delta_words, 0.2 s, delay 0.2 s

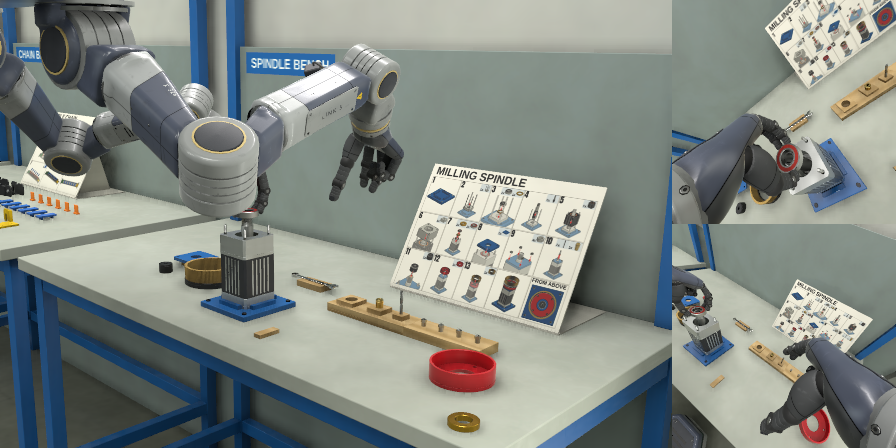R 30 230 1276, -30 94 17, 50 0 87, 96, tips 15 -12 123, 24 106 124, 6 106 126, -10 41 66, -22 39 59. L -176 326 1562, 0 100 0, -70 0 -72, 40, tips 16 -19 124, 24 -74 125, 6 -74 125, -10 -43 56, -22 -42 51. Base. Camera 1382, 0 22 98, 100 -1 0

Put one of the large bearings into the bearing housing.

R right 0 tipaway 0t500500500i500500500m500500500r500500500l501500500 L down 12 close 14t501488498i499506499m500505498r500500500l500500500 B500500500
